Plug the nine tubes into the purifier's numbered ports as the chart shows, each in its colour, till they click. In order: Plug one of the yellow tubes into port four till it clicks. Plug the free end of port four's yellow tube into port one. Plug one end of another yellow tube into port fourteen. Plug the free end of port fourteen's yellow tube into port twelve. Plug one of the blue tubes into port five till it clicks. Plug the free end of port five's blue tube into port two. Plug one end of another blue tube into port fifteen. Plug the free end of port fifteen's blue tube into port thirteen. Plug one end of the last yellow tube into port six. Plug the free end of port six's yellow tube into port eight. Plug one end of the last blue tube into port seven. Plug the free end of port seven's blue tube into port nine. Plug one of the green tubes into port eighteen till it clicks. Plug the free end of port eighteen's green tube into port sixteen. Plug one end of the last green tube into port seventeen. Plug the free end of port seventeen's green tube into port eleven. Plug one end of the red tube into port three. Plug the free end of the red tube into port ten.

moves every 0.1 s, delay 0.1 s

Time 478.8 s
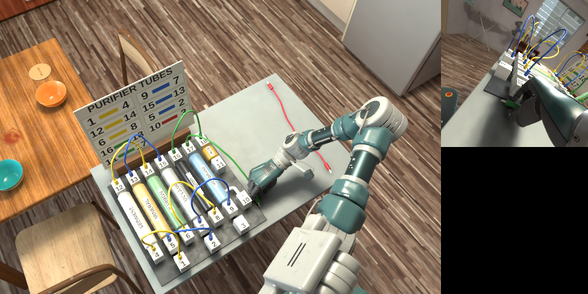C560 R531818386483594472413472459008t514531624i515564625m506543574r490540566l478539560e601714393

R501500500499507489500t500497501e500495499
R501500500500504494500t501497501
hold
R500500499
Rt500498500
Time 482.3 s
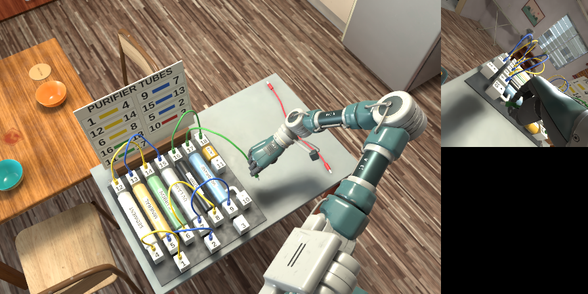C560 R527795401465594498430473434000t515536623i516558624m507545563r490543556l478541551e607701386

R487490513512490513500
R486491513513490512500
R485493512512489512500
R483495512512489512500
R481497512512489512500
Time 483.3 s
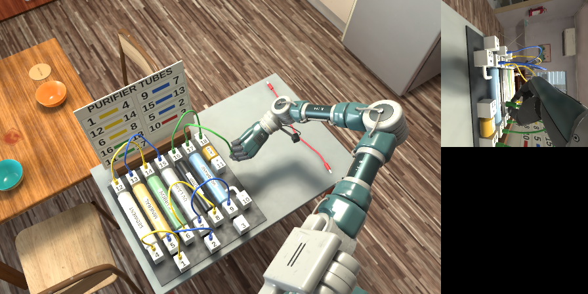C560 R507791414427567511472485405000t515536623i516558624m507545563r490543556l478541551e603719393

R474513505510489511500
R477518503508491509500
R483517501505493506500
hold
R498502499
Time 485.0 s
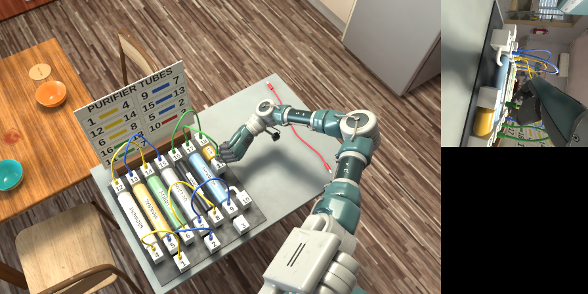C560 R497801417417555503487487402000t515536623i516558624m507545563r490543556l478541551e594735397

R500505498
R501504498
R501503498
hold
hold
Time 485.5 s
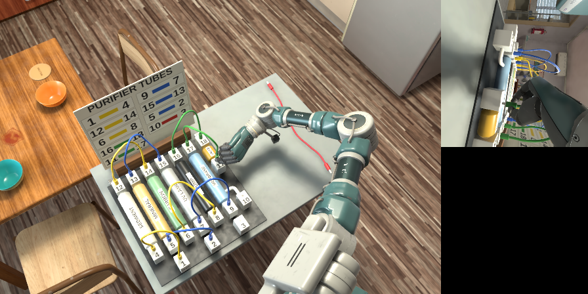C560 R497802417416555503487486402000t515537623i516559624m507545563r490543556l478541551e594736397

R500501499
hold
hold
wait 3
R500504500t506530485i506470484
R501507501499500500500t507536480i508464479
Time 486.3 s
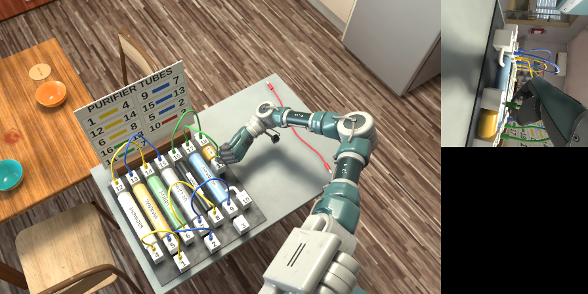C560 R497803417416555503487486402000t515537623i516559624m507545563r490543556l478541551e594736397

R501509502498500500500t507538479i508463477
R501510502497500500500
R501511502t507536479
R501513502498500499500i509461476
R501514503498500499500
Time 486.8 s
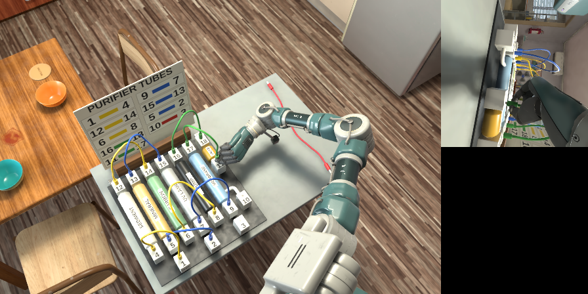C560 R497805418416554501488483402000t513541622i516561625m507545563r490543556l478541551e591740398

R500515503498500499500t509532482i509458475
R500512502t508532481i509458475
hold
hold
hold
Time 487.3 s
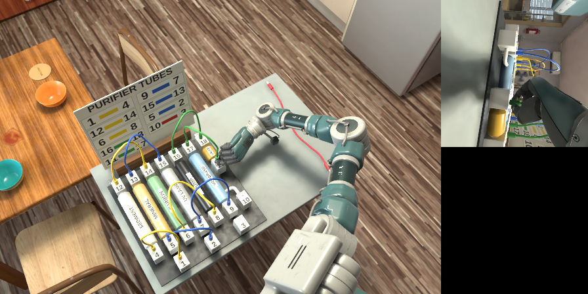C560 R497807418415553499488480403000t510546619i515565625m507545563r490543556l478541551e590742398

hold
R500502499
R500497498
R500497498
hold
R500498499
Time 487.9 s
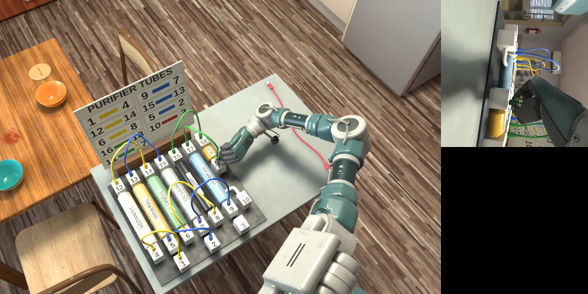C560 R497807418416554499488480403000t512545620i516565625m507545563r490543556l478541551e591741398

hold
hold
R500500499t506523488i506465484
Rt502508497i502487497
Rt500499500i500501500
R500501499i500502500
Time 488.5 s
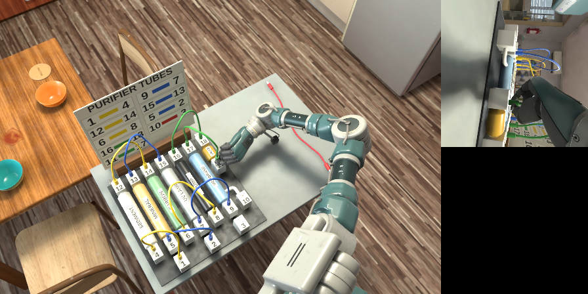C560 R498806418416554500488480403000t512544621i516566626m507545563r490543556l478541551e591741398

R500501499t500499500i500502500
R502499498499500500500t501500500i500499500
R511492496498502497500t500498500i500501500
R521485494496504492500i500501499
R528482492493506488500t500497500m500500501
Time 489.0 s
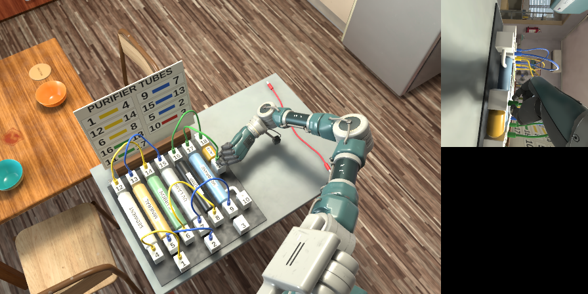C560 R501804418419558500484478404000t512542620i516568626m507545563r490543556l478541551e594736397

R529485491491507485500t502491502i500499500m500499505r500499502l501498503
R528489492490508484500t502489503i499498500m500500506r500498506l500498505
R528491493490508484500t502490503i499497500m500500506r500499505l500499504
R528493495490508484500t502494502m500500503r500497504l500500502
R528494497490508484500m499500502r500498504l501500502
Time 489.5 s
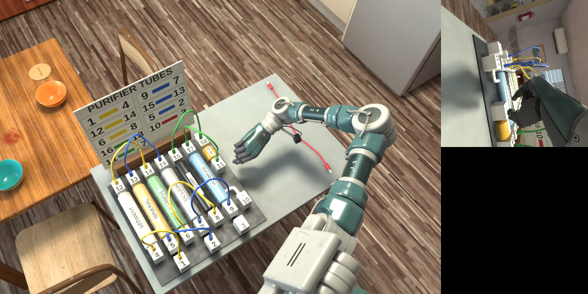C560 R516800415437578499464470412011t514530624i515567625m507544570r490541561l478540555e602721394

R528496499490508483500t501498501m499500502
R529497501490508483500
R531498502490507484500m500500502r500501501l500500502
R532499503490508484500m500500502r500501501
R533500504490508484500m500500502r500501501l500500502e502494498
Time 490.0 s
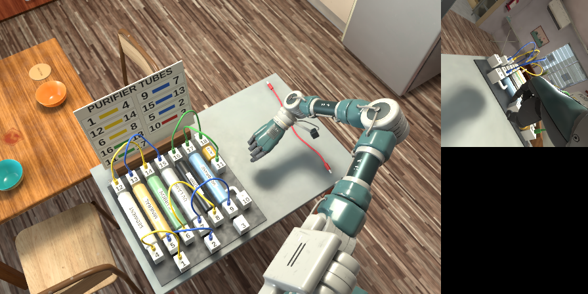C560 R532799415461592490444468424012t515528625i515566625m506544572r490540565l479539558e604713391

R534501505490508483500m500500502e503498498
R536501506490507484500r500500501
R537503506489507484500
R539504506489507484500
R540505507490507483500
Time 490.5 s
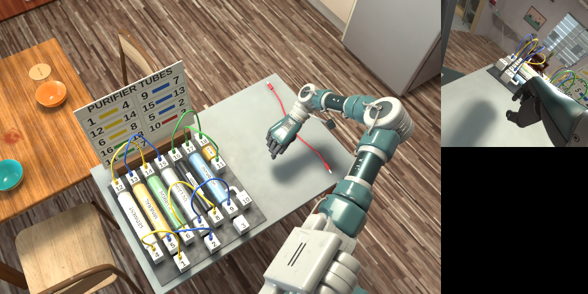C560 R552801418486596476426474438012t515528625i515566625m506543574r490540566l478539559e604712391

R542506507490507483500
R543508507490507483500
R545510507489507483500
R546512506490507483500
R546515504490507484500
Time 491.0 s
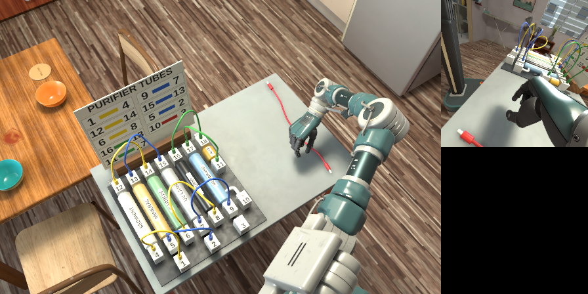C560 R575805422509591459413487452012t515528625i515566625m506543574r490540566l478539559e602717393

R544517502490506484500
R536519498491505486500
R526519495494504489500
R513512494497502494500
R504504497
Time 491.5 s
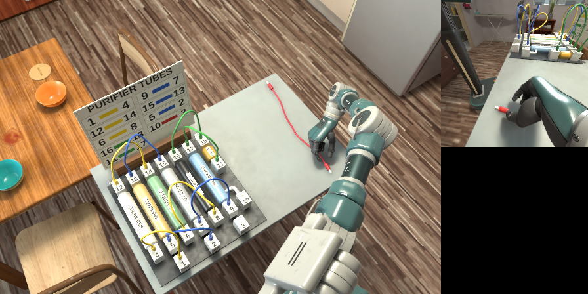C560 R592813421523581446408500460012t515528625i515566625m506543574r490540566l478539559e600728395

R500500498
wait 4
R499499498
hold
hold
R500499498
hold
hold
R503506494500501499500
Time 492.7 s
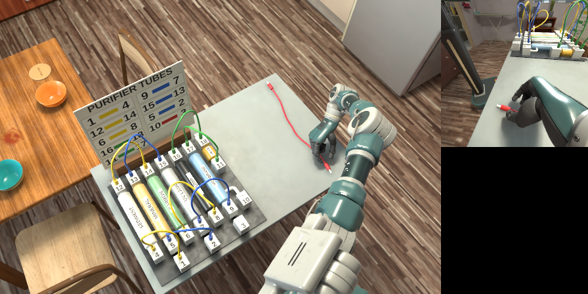C560 R592814421523581446408500460012t515528625i515566625m506543574r490540566l478539559e600728395

R505513490
R505515489
R503512492
R501508495
R501505496
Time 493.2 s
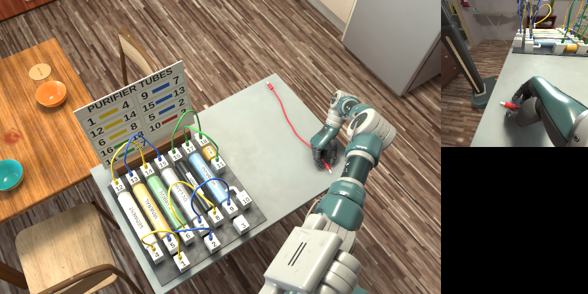C560 R593820418523581446408500461012t515528625i515566625m506543574r490540566l478539559e600730395

hold
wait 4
Rt499500500i500499501
hold
hold
hold
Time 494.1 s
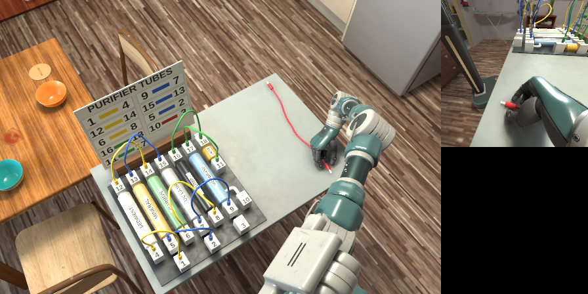C560 R593820418523581446408500461012t515528625i515565626m506544574r490540566l478539559e600730395

hold
R500501497t499505500i500493500
hold
R501501497t500506500
Rt500506499i501492498
Rt501514496i502486495m500500498r500500498l500500498
Ri503485495m500500497r500500497l501500497
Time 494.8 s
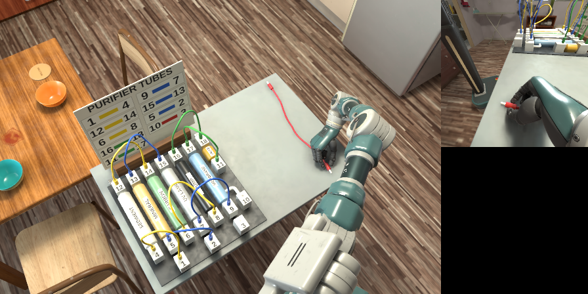C560 R594820418523581446408500461002t516534625i516558626m506544574r490540566l478539559e600730395

Rt500503499i501495499m500500497
R499500497t499500500i500499500m500500497r500500497l501501498
R500499496r500501498
R502498495m500500499r500501499
R507498489500497500500t500501500m500500501r500500501l500499501
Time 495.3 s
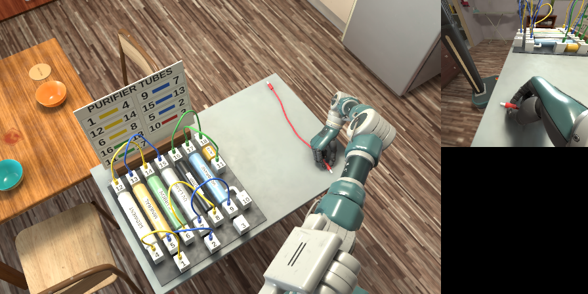C560 R594820417524581446408501461003t515533625i516557626m506544570r490540562l479540556e600729395

R512498482500494500500m500500502r500500502l500499502
R515498477500492500500
R516499477500492500500m500500502
R516499478500492500500r500500501l500500501
R515499479500493500500
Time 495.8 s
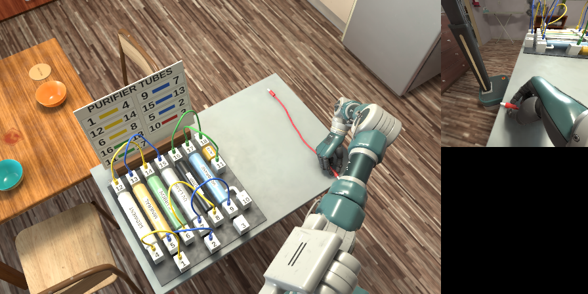C560 R600819408529581449413500451003t515532625i516557626m506544572r490540564l479539558e601721394

R511499483
R507500489500498500500
R504500494
Ri500499500
R500500499t500501500i500499500
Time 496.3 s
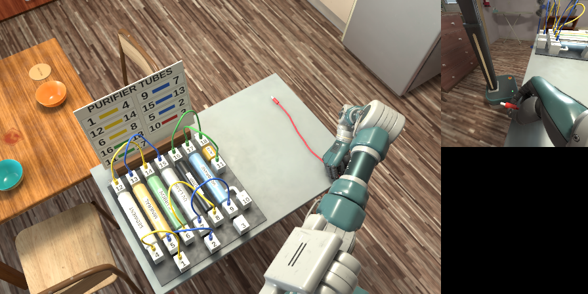C560 R605819403532581450416500446003t515532625i516557626m506544573r490540565l479539558e601718394

Rt500499500i500501500
Rt500498500i500501500
R499500499t500497500i500502500
Rt500497500i500503500
Rt500497500i499504500
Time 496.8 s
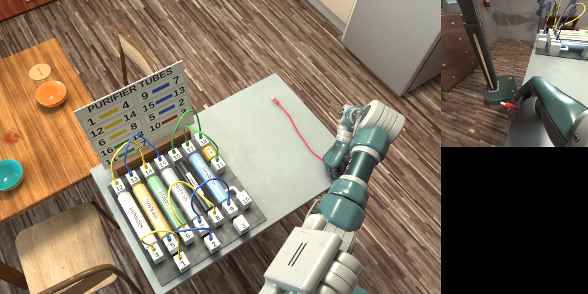C560 R605820403532581450416500446006t515530625i516559626m506544573r490540565l479539558e601718394

Rt500499500i499504500m500500501r500500501
Rt500501500l500500501
hold
hold
R500500499
R500501499
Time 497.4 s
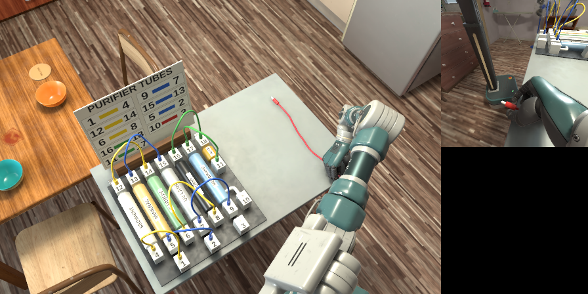C560 R605820403532581450416500446009t515530625i515563626m506544574r490540566l479539559e601718394

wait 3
Rt500502500i500499500
hold
R500500499t500507500i501494500
Rt500507500i501494500
Rt500507499i501493499
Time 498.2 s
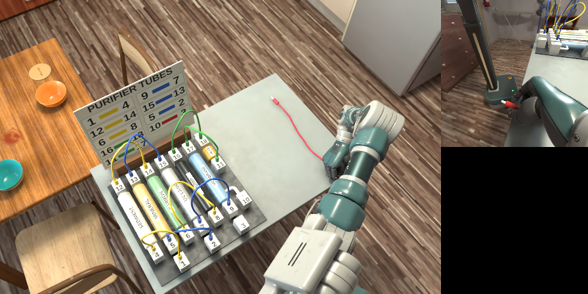C560 R605820403532581450416500446003t515534625i516559626m506544574r490540566l479539559e601719394

Rt500507498i501493498
Rt501516494i502484494m500500498r500500498l500500498
Rt502525490i504476489m500500497r500500497
Rt503527488i505474487m500500497l501500497
Ri505473488m500500497r500500497
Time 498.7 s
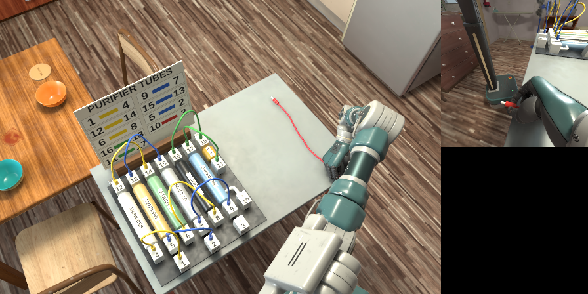C560 R605820403532581450416500446000t514536625i517557626m506544571r490540563l479539557e601719394

Rm500500497r500500497l501501498
Rt505526489i504474488m500500497l500501498
Rm500500497r500500497l500500498
R499498499m500500497l500500498
R498493498t506526489m500500497r499501497l500501498
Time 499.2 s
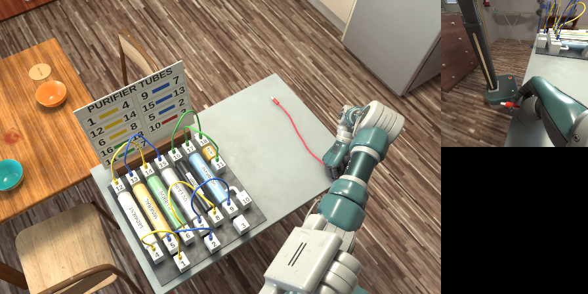C560 R605820403532581450416500446000t514536624i516558626m506544567r491540559l479540554e601719394

R496486497499499501500
R492478492495496505500m500500497l500501498
R488473487490493508500m500501498r500501499
R486472485488491511500
R484474483487491512500
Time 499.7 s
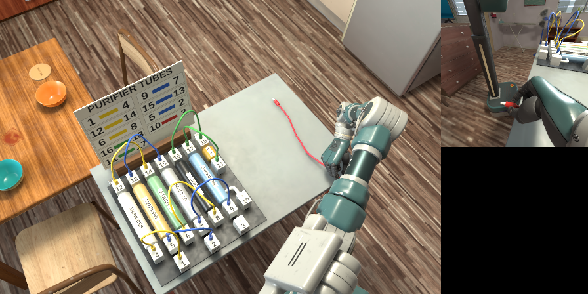C560 R601810399529578444421486440000t514536624i516558626m507545563r490542557l478541551e601714393

R482475483487492513500r500501499
R479475483488493514500
R477475483489494515500
R475475483490495516500
R473475483491496517500
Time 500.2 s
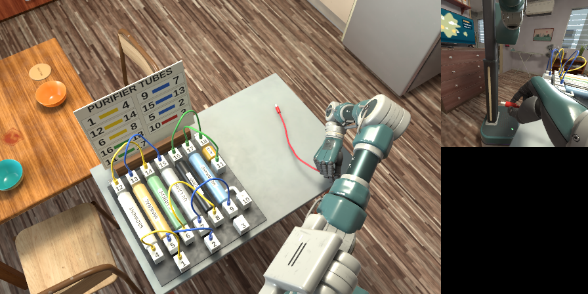C560 R590797390517572432436456437000t515536624i516558626m507545563r490542556l478541551e602711392

R471475483492497518500
R469476483494499519500
R467477484497501519500
R466478485500502519500
R466479485502503519500
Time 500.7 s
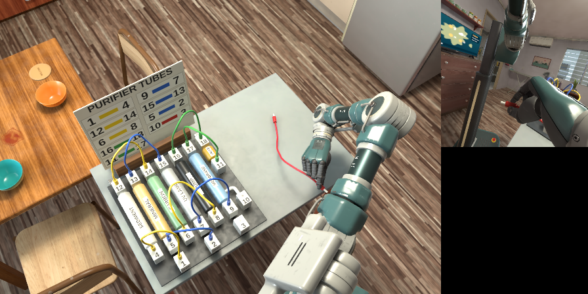C560 R573785383496569427456434440000t515536624i516558626m507545563r490542556l478541551e603705390

R467481485505504519500
R468483486507504518500
R469486486509505517500e510489489
R470489487511505516500
R472491488512505515500
